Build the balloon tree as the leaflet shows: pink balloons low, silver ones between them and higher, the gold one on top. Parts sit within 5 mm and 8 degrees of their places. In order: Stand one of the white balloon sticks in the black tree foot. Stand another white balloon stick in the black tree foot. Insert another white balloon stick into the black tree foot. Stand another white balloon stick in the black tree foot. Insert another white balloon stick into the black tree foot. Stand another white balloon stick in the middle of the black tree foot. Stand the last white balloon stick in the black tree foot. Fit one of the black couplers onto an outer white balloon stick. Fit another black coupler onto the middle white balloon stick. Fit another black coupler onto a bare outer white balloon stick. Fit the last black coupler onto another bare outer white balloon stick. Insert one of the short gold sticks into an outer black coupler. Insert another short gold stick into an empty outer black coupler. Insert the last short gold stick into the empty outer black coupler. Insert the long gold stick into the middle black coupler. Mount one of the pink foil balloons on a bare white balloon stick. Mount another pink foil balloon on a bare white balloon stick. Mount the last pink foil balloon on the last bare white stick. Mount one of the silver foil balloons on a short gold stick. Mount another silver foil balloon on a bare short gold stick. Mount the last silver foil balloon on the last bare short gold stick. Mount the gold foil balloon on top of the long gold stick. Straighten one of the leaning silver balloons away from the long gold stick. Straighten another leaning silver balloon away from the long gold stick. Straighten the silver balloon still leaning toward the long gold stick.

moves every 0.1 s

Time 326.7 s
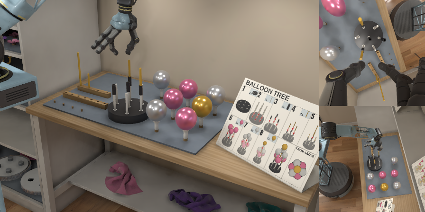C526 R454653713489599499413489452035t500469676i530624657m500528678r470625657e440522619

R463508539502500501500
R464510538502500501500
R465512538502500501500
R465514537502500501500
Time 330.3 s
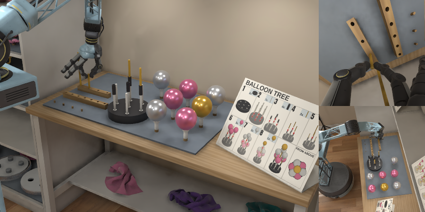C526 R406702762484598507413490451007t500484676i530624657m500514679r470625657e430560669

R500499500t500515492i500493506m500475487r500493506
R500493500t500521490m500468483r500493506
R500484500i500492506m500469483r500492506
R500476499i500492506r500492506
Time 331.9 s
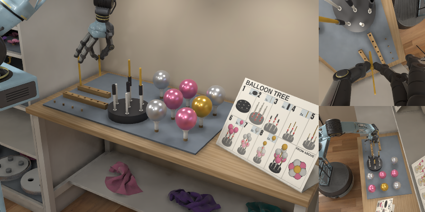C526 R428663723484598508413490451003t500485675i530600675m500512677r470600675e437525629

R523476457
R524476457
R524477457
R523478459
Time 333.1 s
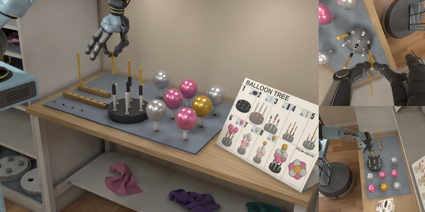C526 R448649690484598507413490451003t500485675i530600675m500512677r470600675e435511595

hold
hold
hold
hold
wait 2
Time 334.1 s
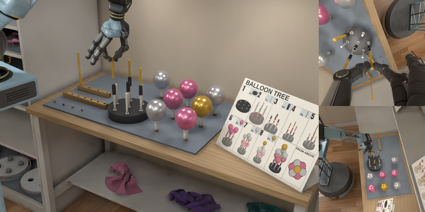C526 R447655690484598507413489451003t500485675i530600675m500512677r470600675e438514597

R500519500
R500514500501500499500
R500509499
R500507500
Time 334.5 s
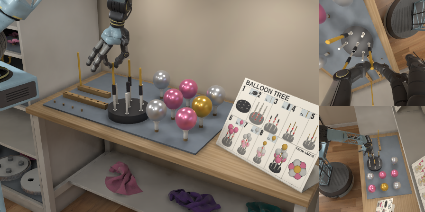C526 R447661690484598508413490451003t500485675i530600675m500512677r470600675e441516599

R500504500
hold
hold
hold
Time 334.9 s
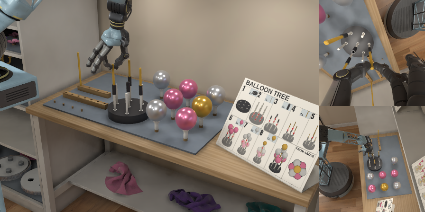C526 R447662690485598508413490451003t500485675i530600675m500512677r470600675e441517600

R500506500
R500511500
R500511500
R500507500
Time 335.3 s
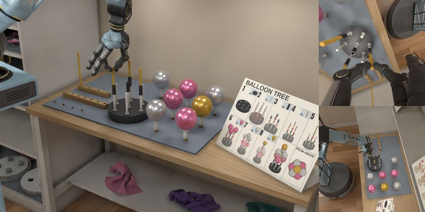C526 R447666690484598508413490451003t500485675i530600675m500512677r470600675e443518601

R500503500
R500501500
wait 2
Rt500518492i500499500m500472485
Rt500508497m500487495
Rt500499500i500501500m500499500
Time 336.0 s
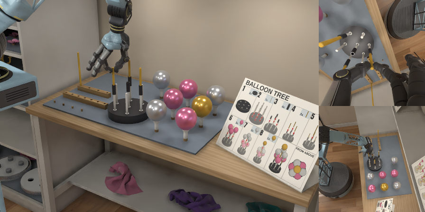C526 R447667690485598508413490451003t500485675i530599675m500512677r470600675e443519601

Ri500501500m500501500
Rt500499500
Rm500500499
Rt500498500m500501500
Rt500494500i500504497m500506500r500504497
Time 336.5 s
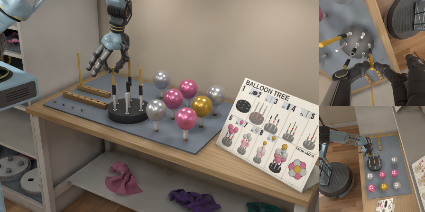C526 R447667690485598508413490451009t500482675i530600675m500515678r470600675e443519601

Rt500488500i500512492m500511500r500514491
Rt500487500i500514491m500513500r500519487
Ri500516489r500516489
Rt500495500i500514489r500512491
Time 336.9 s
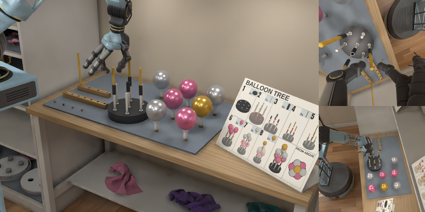C526 R447667690485598508413490451033t500470675i530615664m500527678r470618663e443519601

Ri500511492r500508494
hold
Ri500503497r500502498
R500494500i500502499
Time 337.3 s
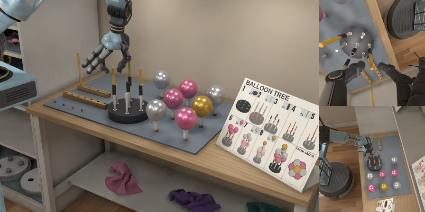C526 R447667690485598508413490451035t500469676i530623658m500528678r470623659e443519601

R500486500r500502498
R496479505500499500500r500504497
R491477514500497500500
R483477527499496500500r500502498
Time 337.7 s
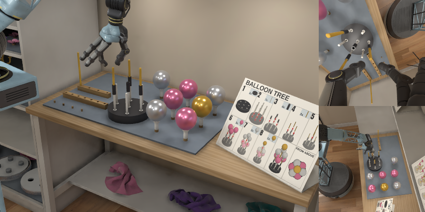C526 R445658693485599507415491449035t500469676i530625657m500528678r470624657e440516600

R477477537499495500500
R471479544500494500500
R470482546500494500500
R470485547500495501500
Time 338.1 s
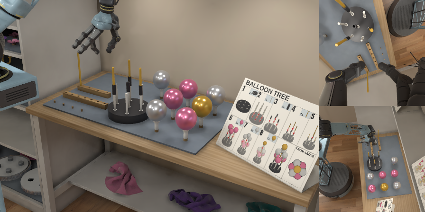C526 R433650711484599505419490442035t500469676i530625657m500528678r470625657e436515610

R470487548500495501500
R469490548501495500500
R469493548501495500500
R469496548500495500500
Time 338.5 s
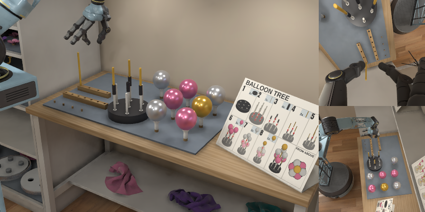C526 R421646728483598504423490437035t500469676i530625657m500528678r470625657e434520625

R469499548500495500500
R469503548500495500500
R468506548501495500500
R470513547501495500500
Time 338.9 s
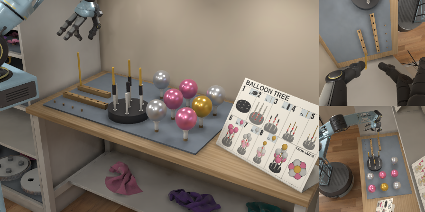C526 R408647748483598502428489432035t500469676i530625657m500528678r470625657e430528642

R471520545501495500500
R474529540501495500500
R477537535501495500500
R483542527501496500500
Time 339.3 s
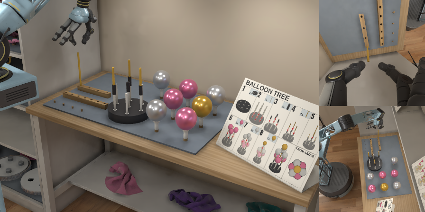C526 R395660766482598501434488426035t500469676i530625657m500528678r470625657e426542660

R489545519501497500500
R494540510
R497534504501499499500
R500524501
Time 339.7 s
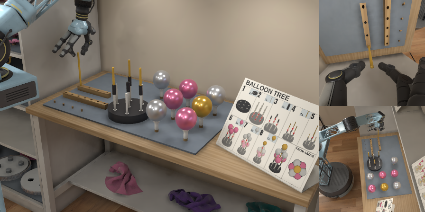C526 R393676770483598500436489424035t500469676i530625657m500528678r470625657e425553669

R500516500
R501508499
R500503499
hold
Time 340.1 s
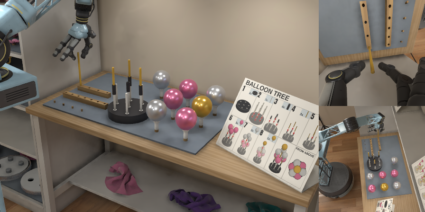C526 R393679770483599501436490424035t500469676i530625657m500528678r470625657e425555670

hold
hold
R500506500t500502500m500498500
R500513500t500504500m500495500
R500519500
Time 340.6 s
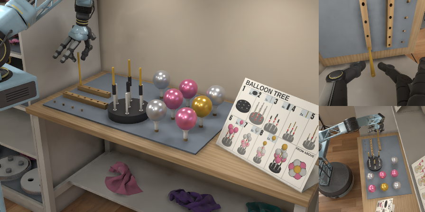C526 R393683770483598501436489424031t500471675i530625657m500526678r470625657e425556671

R500520500t500504500m500495500
R500518500t500504500m500495500
R500516500t500504500
R500512499t500504500m500495500
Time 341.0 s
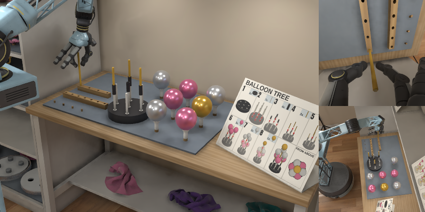C526 R393690770483598501436489424022t500475675i530625657m500521678r470625657e425561673

R500508499t500504500m500495500
R501503500t500504500
Rt500504500m500495500
Rt500504500m500495500
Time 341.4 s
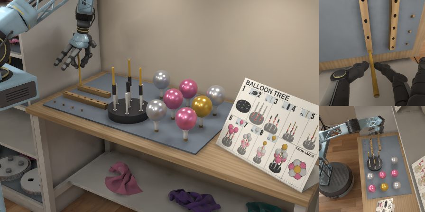C526 R393692770483599501436490424012t500480675i530625657m500515678r470625657e425562673

Rt500504500m500495500
Rt500504500m500495500
Rt500499500m500499500
Rt500506498i500497502m500488495r500497503
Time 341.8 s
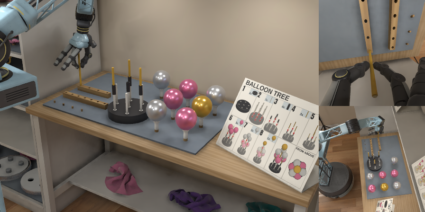C526 R393692770483599501436490424007t500482676i530625657m500513678r470625657e425562673

Rt500514494i500494505m500477488r500493506
Rt500521490i500493506m500469482r500493506
R500498500i500492506m500471483r500492506
R500491500t500520491i500492506m500470484r500492506
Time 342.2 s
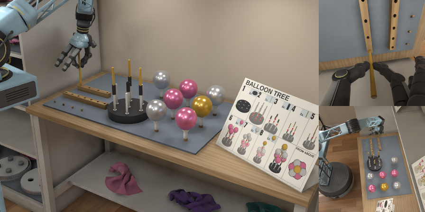C526 R393691770483598501436490424003t500484675i530616664m500510677r470616664e425562673

R500482500i500492506r500492506
R500474499i500492505r500492505e502488492
R502472497500501500500i500492505r500492505
R509473490500504501500i500492505r500492505
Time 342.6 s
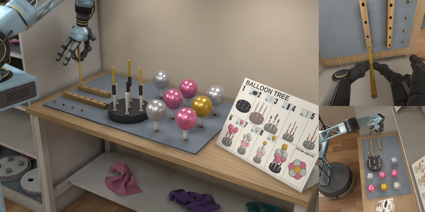C526 R393681770483599502435490425003t500484675i530607670m500510677r470607670e426557670

R517473482500507501500i500492505r500492505
R525472472500509500500i500492504r500493504
R529471467499510500500
R532472464499509500500
